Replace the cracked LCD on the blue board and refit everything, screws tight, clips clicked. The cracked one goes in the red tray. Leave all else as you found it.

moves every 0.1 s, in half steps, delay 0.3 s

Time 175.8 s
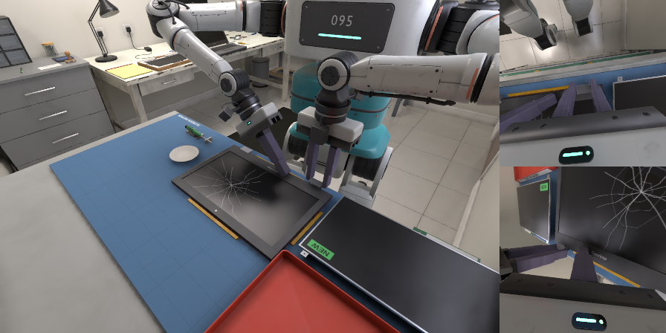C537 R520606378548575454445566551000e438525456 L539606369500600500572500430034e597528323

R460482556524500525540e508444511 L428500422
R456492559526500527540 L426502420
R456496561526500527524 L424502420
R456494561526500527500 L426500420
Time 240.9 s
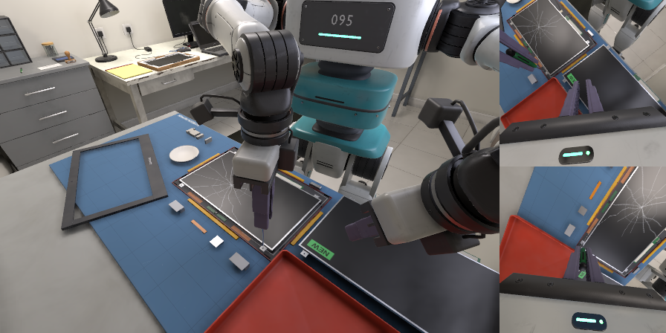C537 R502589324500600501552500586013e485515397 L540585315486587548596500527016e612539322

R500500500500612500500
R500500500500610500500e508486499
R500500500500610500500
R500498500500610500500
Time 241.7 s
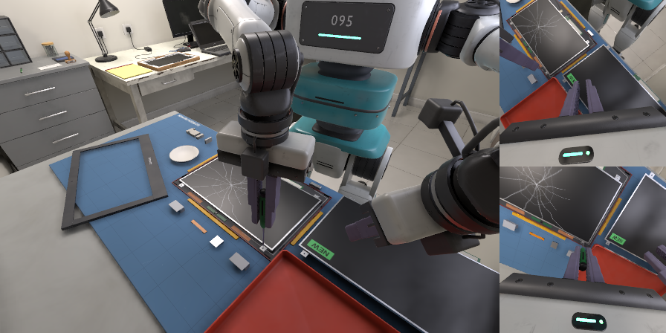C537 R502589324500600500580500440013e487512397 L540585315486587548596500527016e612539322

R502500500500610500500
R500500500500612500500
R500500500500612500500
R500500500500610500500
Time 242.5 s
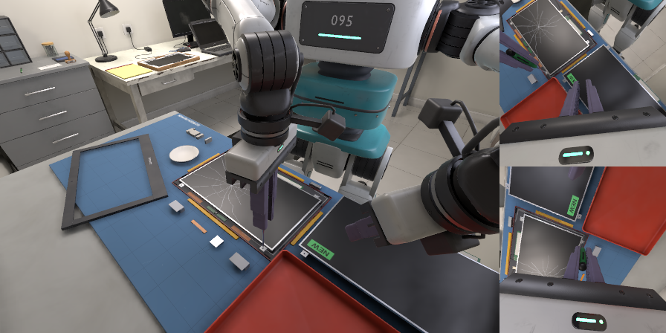C537 R502589324500600500432500426013e489508397 L540585315486587548596500527016e612539322

R500500500500504500500
hold
R500500500
R500502500
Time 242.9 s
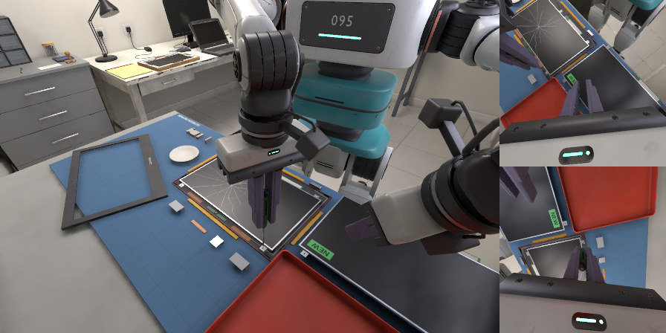C537 R502589324500600500409500458013e490507397 L540585315486587548596500527016e612539322

R500508500
R500514500500492500500
R500510500500454500500
R500508500500412500500
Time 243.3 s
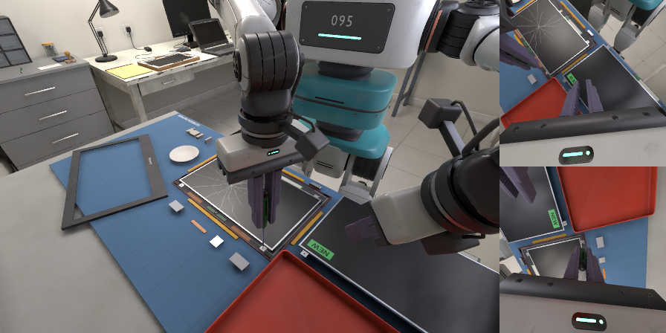C537 R502589324500600500409500458013e490507397 L540585315486587548596500527016e612539322

R500508500500392500500
R500508500500388500500
R500508500500388498500
R500508500502388498500
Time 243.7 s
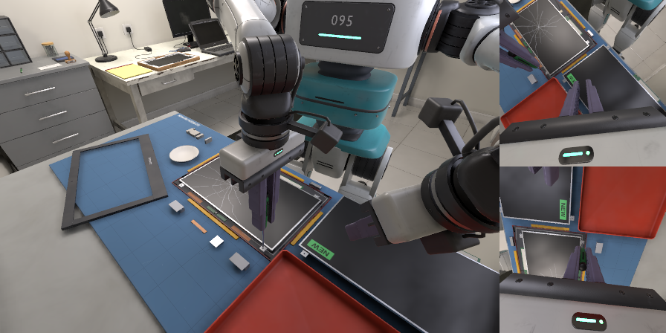C537 R502590324499600500444500417013e489509397 L540585315486587548596500527016e612539322

R500508500500388500500
R502508500500386500500
R500508500500386500500
R500508500502388500500
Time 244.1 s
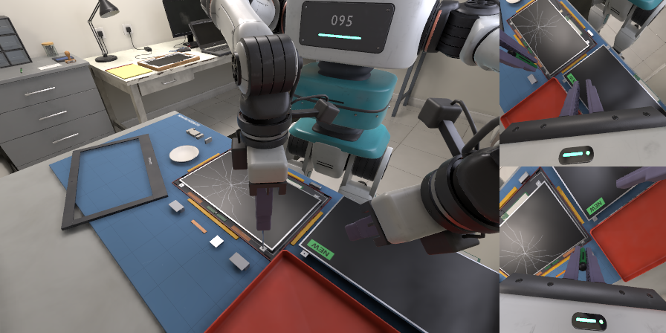C537 R502590324500600500523500403013e487511397 L540585315486587548596500527016e612539322

R500508502502388500500
R500508502500388500500
R500508502500388498500
R500508502502388500500
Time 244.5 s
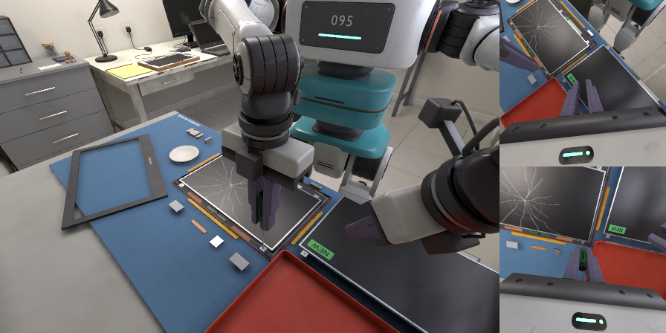C537 R502590324499600500588501452013e486513397 L540585315486587548596500527016e612539322

R500508500502386500500e502508498
R500508502502386500500e502504498
R500508502502388500500
R500508502502388500500
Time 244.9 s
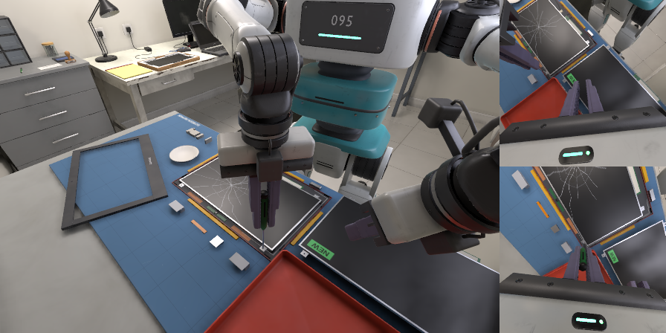C537 R502590324500600500594500534013e485515397 L540585315486587548596500527016e612539322

R498508502502388500500
R498508502500388500500
R498508502500388500500
R498508500502388502500
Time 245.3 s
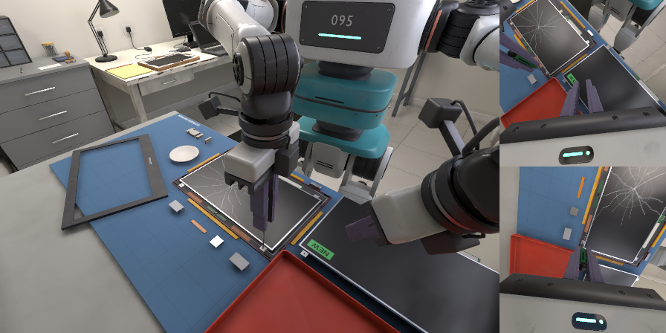C537 R502590324500600500538500592013e485516397 L540585315486587548596500527016e612539322

R500508500502388502500
R498508500500388502500
R498508500500386500500
R498508500500386500500
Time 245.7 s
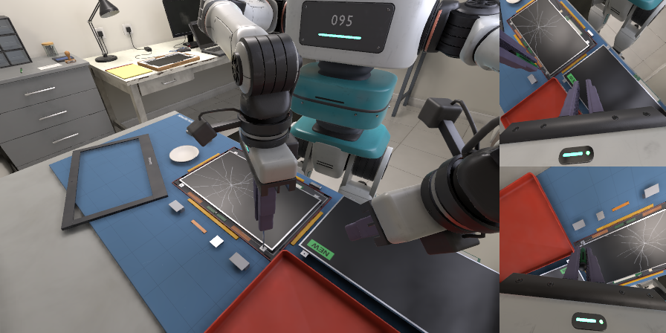C537 R502590324500600500457500590013e484518397 L540585315486587548596500527016e612539322

R498508500500388500500
R500508500500396502500
R500502500500434502500
R500494500500482500500
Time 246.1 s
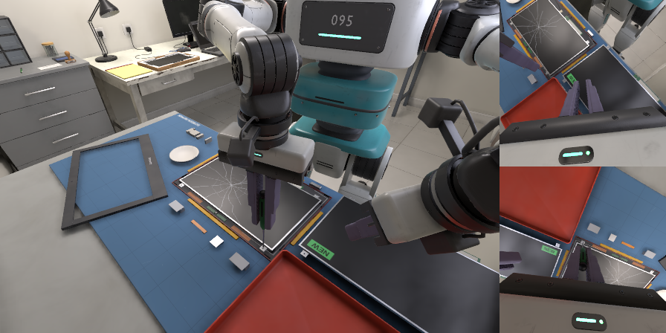C537 R502590324500600500404500529013e483519397 L540585315486587548596500527016e612539322

R500494500500542500500
R500496500500588500500
R500500500500606500500e504490499
R500500498500610500500
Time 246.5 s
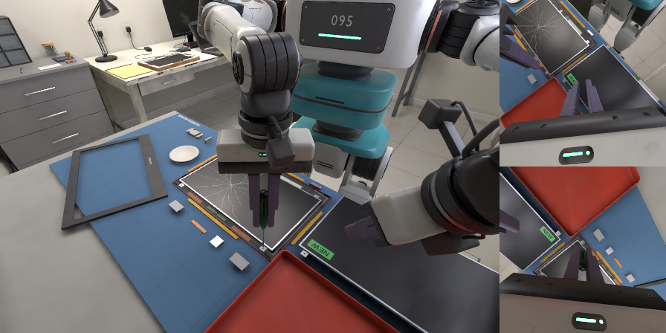C537 R502589324500600500401500514013e483519397 L540585315486587548596500527016e612539322

R500498500500612500500
R500498500500612500500
R500500500500610500500
R500500500500610500500
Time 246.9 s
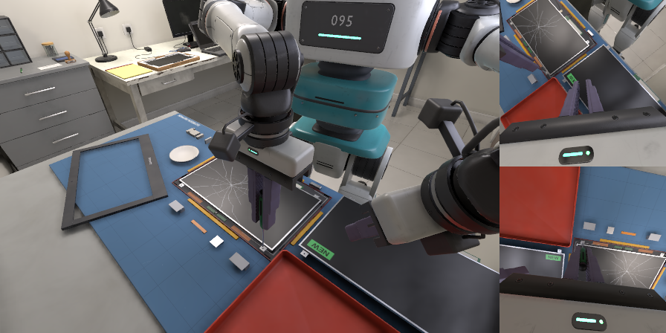C537 R502589324499600500443500582013e484517397 L540585315486587548596500527016e612539322

R500500500498612500500
R500500500498612500500
R500500500500610500500
R500500500500610500500e504488501
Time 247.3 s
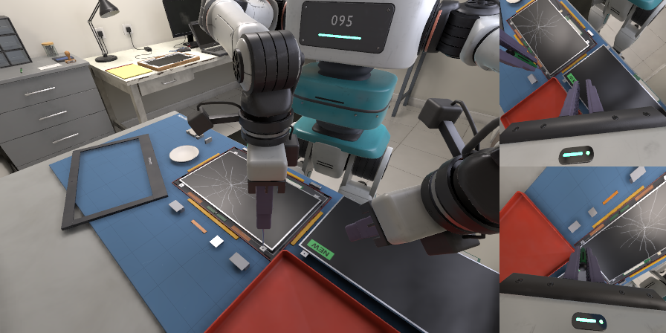C537 R502589324499600500523500597013e485516397 L540585315486587548596500527016e612539322

R500500500500612500500
R500500500500612500500
R500500500500610500500
R500500500498610500500
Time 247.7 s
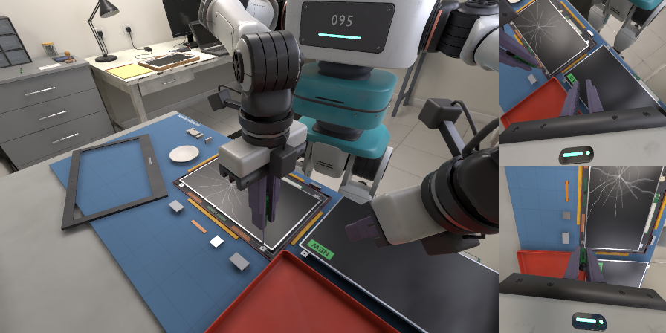C537 R502589324500600500588500548013e485514397 L540585315486587548596500527016e612539322

R500500500498610500500
R500500500500612500500
R500500500500612500500
R500500500500610500500e510486499
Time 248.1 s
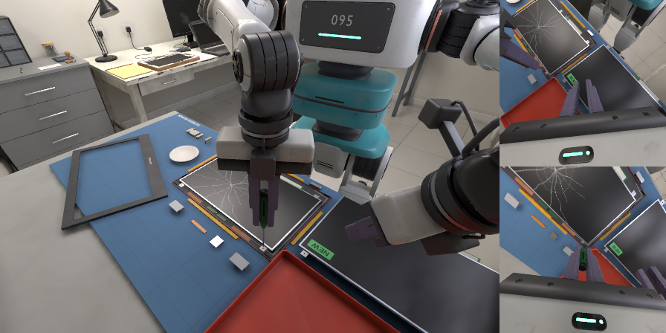C537 R502589324500600500595500468013e485513397 L540585315486587548596500527016e612539322

R500500500500610500500
R500498500500612500500
R500500500500612500500
R500500500500610500500
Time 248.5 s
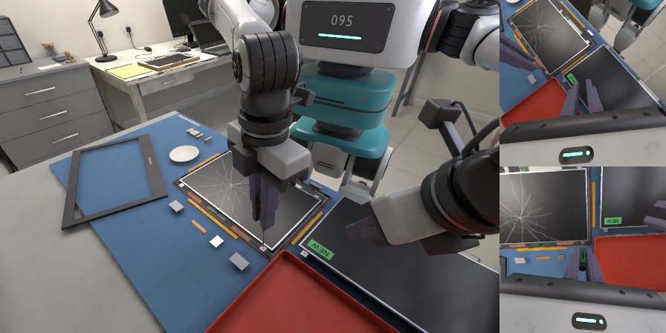C537 R502589324500600500539500408013e487510397 L540585315486587548596500527016e612539322

R500500500500610500500
R500500500500610500500
R500500500500610500500
R500500500500604500500
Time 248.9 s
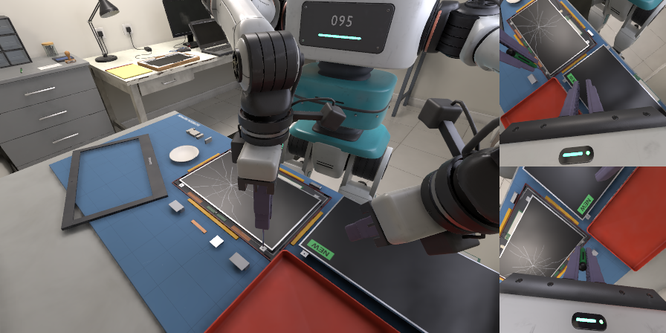C537 R502589324500600500458500409013e489509397 L540585315486587548596500527016e612539322

R500498500500566500500
hold
hold
hold
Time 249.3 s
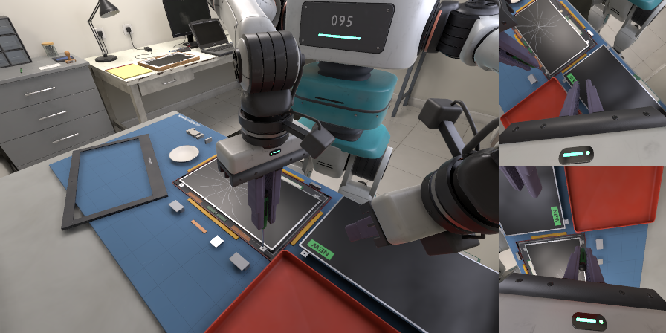C537 R502589324500600500410500457013e490507397 L540585315486587548596500527016e612539322

R500508502
R500514502500492500500
R500510500500454500500
R500508500500412500500
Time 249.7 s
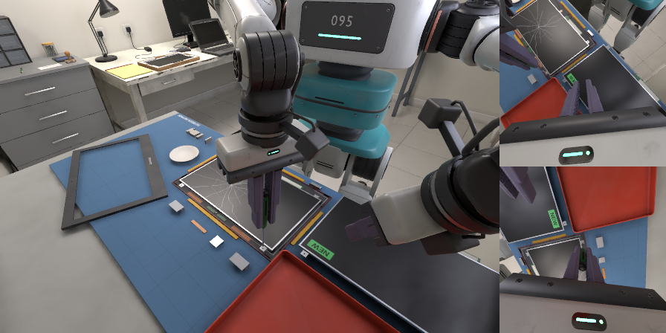C537 R502589324500600500409500458013e490507397 L540585315486587548596500527016e612539322

R500508500500392500500
R500508500500388500500
R500508500500388500500
R502508500502388500500
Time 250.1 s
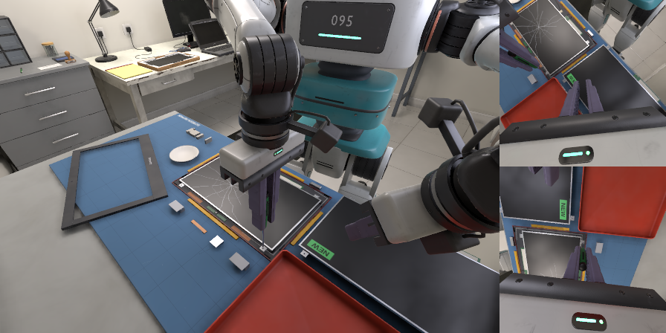C537 R502590324499600500443500418013e488509397 L540585315486587548596500527016e612539322

R502508500502388500500
R502508500500386498500e496504499
R500508502500386498500e492506499
R502508502502388498500e494512501
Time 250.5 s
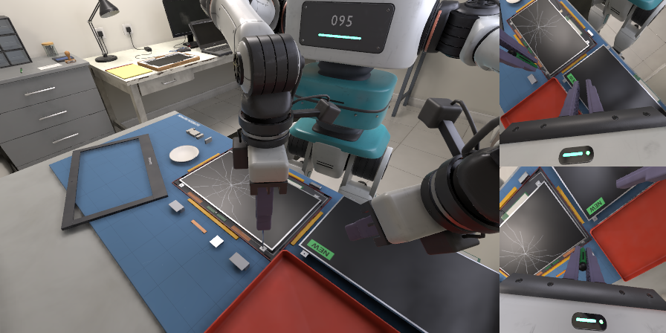C537 R502590324499600500523500403013e487511397 L540585315486587548596500527016e612539322

R502508502502388500500
R502508502502386500500
R502508502502386500500
R500508502502388498500
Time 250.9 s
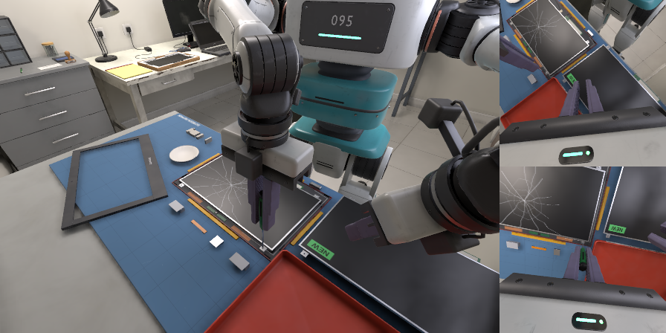C537 R502590324499600500588500452013e486512397 L540585315486587548596500527016e612539322

R500508502502388498500
R500508502502386500500
R500508502502386500500
R500508502502388500500
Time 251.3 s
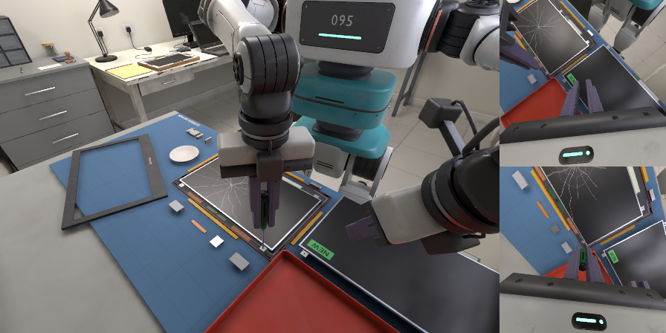C537 R502590324500600499590500543013e485515397 L540585315486587548596500527016e612539322

R500508502502388500500
R500508502502388500500
R500508502502388500500
R500508502502388500500
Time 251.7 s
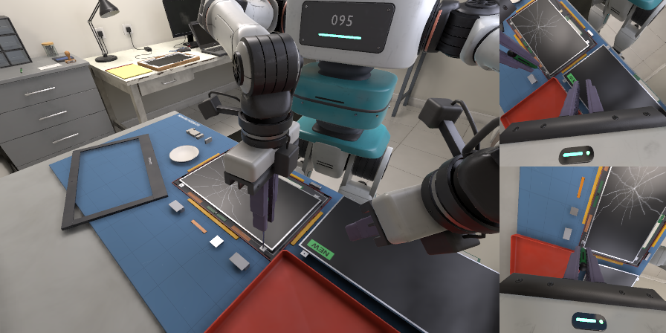C537 R502590324500600500539500592013e485516397 L540585315486587548596500527016e612539322

R498508502500386500500
R498508502500386500500
R500508502502388500500
R500508500502388502500
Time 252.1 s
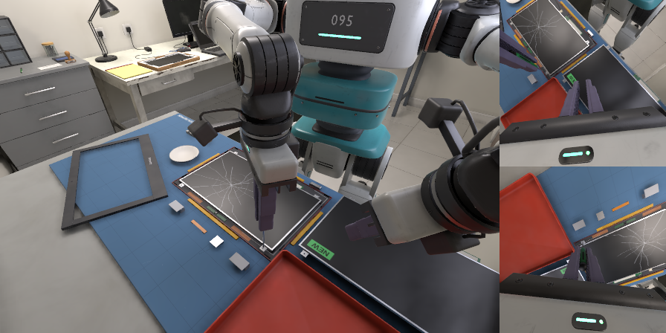C537 R502590324500600499457501590013e484518397 L540585315486587548596500527016e612539322

R500508500500386502500e502504498
R500506500500394500500
R498496500500434500500
R500484500
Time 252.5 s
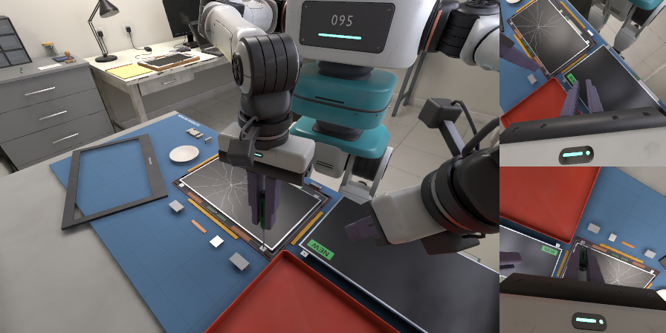C537 R502590324500600500404500529013e484519397 L540585315486587548596500527016e612539322

R500466500500496500500
R502458500
R500472500
hold
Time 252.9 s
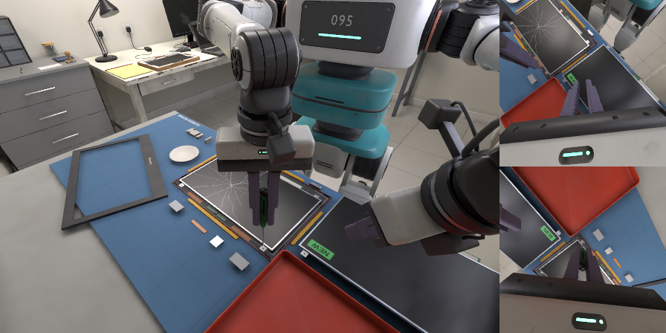C537 R502586324500600500400500500013e484517397 L540585315486587548596500527016e612539322

hold
R483494525500512500500
R465490554500524500500
R448490574500530500500e410474562
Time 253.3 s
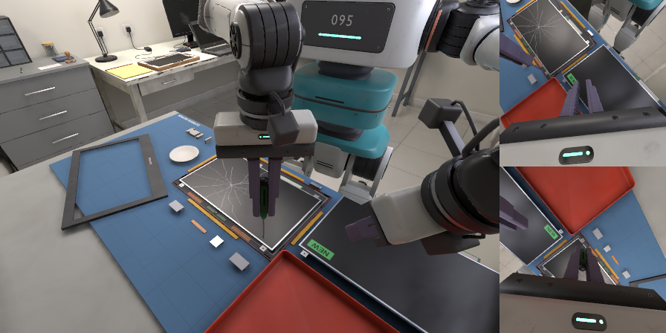C537 R502583324500600500400500500013e484516397 L540585315486587548596500527016e612539322

R444496587502530500500e411476571 L495500505502498500500
R441500593502530500500e414482579 L475504524507492503500
R439502594502530500500e423486584 L453510549511486506500
R439500594502530498500 L435514568518482510500e501524504
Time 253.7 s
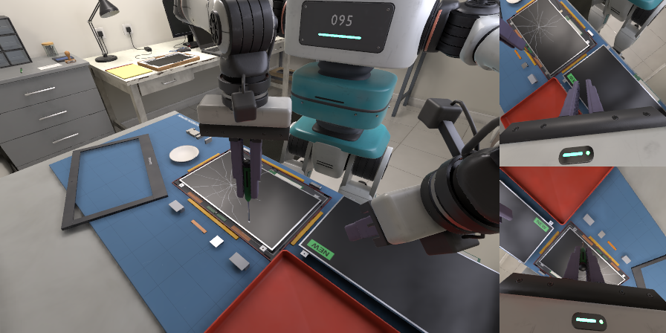C537 R492581339499600499402499520013e466511410 L539585315486586548596500528016e611539322

R441500591502530498500 L426512575520478511500e497528505
R439500592502530500500 L424514578520478511500
R439500594502528500500 L422514578520478511500
R439500594502528500500 L422514578522478511500
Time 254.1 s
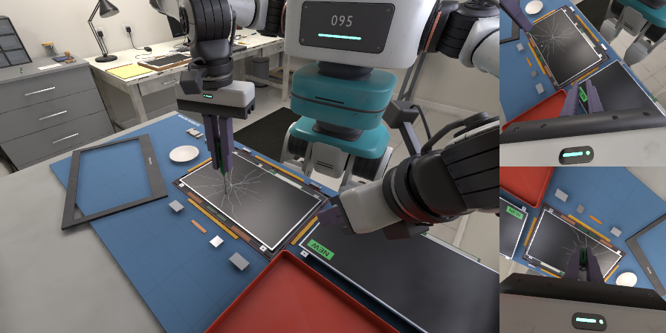C537 R479581359500600499409501541013e451508429 L526587328474579555591502540016e611544323

R439500592502530500500 L422512578520478511500
R441500591502530500500e478504596 L424512576518478512500
R441500591502530500500 L424512576516480510500
R441502591502530500500 L424514574513484508500
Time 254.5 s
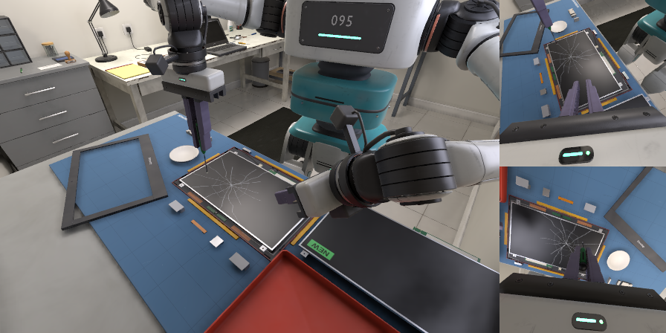C537 R466581379500600499420501560013e441510451 L509591345459568561583501555016e609553326

R439502592502528502500 L424516576511488508500
R440502590502528502500 L426514575509490507500
R447504582502530500500 L428514573507492505500
R463520554502530500500 L428514573505494503500
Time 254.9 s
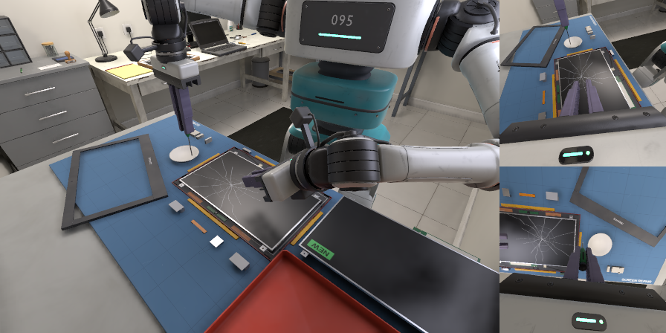C537 R453581399500600499436500577013e439513473 L492593362447558562576500565016e602560330

R483534523502526500500 L428516575503494504500
R495526505500516502500 L428516575503496504500
L428516573503496504500
R500500502500500500500 L428516575503496504500
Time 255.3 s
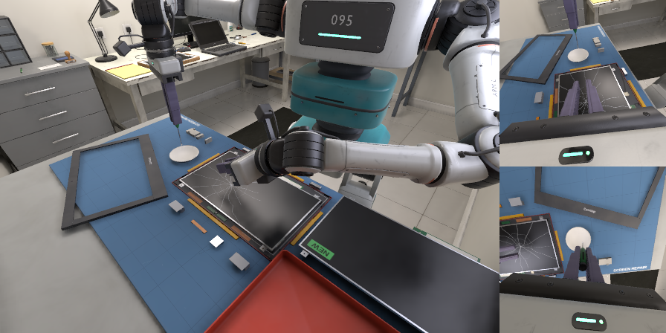C537 R445585411500600500454500589013e440518486 L476597379443554561573500568016e590565335

R502500500 L430516575503494504500
L430514573
L431514571500496502500
L444512557500496502500
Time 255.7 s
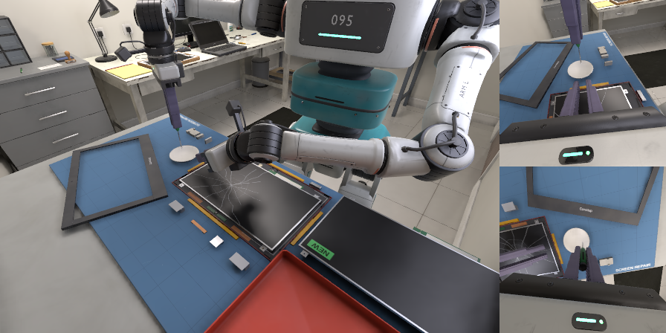C537 R445587411500600500456500590013e440519486 L460600395440552561571499570016e576567344

L459510540502496502500
L479506519
hold
L500500500
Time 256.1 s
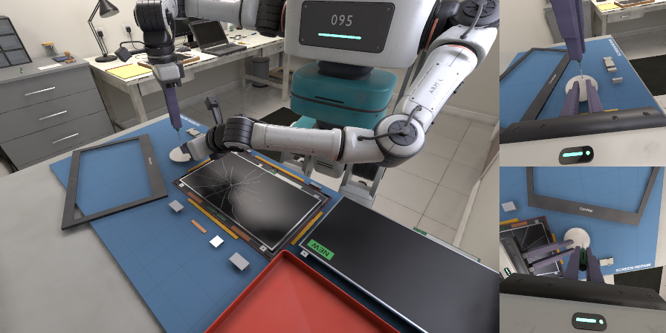C537 R445587411500600500456500590013e440519486 L448603408438550560569499572016e564567355

hold
hold
hold
hold
hold
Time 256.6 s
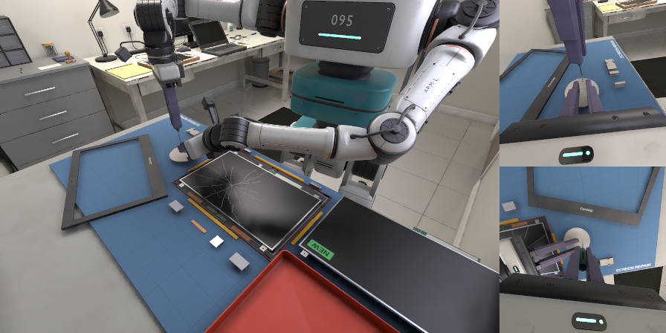C537 R445587411500600500456500590013e440519486 L447603409438550560569499572016e563567356

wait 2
R500506500 L491508509
R500512500 L484516518498500500500
R500514502 L483518521
R502512502 L488514514
L493508507
R500502500 L498502502
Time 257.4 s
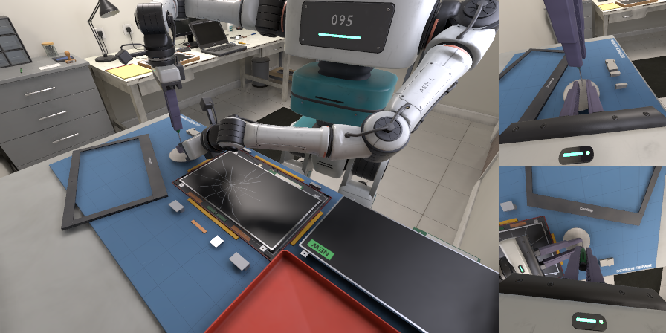C537 R445589412500600500456500590013e440519486 L444606412438550560569500572016e561568359

hold
L500500498500500500484
hold
hold
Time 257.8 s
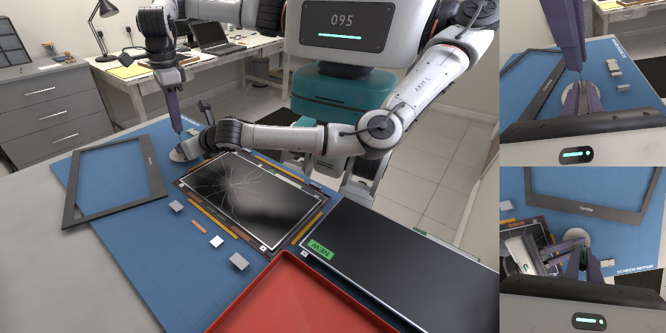C537 R445589412500600500456500590013e440519486 L444606413437550560569500572016e560568360

hold
hold
hold
hold
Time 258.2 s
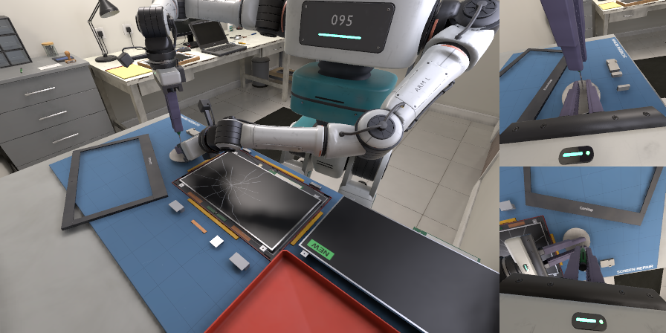C537 R445589412500600500456500590013e440519486 L444606413438550560569500572003e560568360

R500492500
R500480500e502486500
R502468500e502484500
R500462500
R500476500
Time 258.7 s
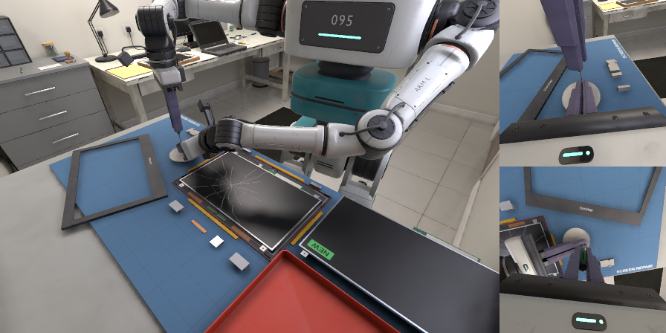C537 R445588412500600500456500590013e440518487 L443606413437550560569500572003e560568360

R500490500
hold
R500500500
L500500500500500500511
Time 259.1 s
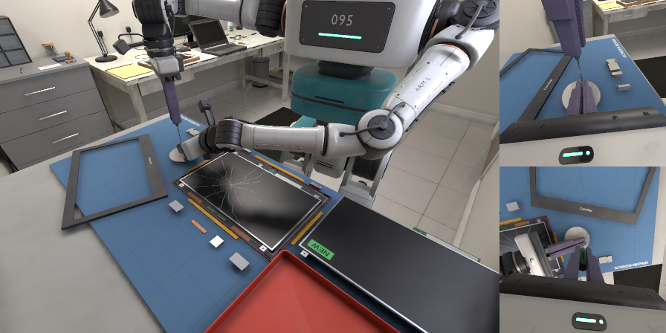C537 R445583412500600500456500590013e440517486 L444607412438550560569500572003e560568360

hold
hold
hold
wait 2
R500500500500508500500 L504496497
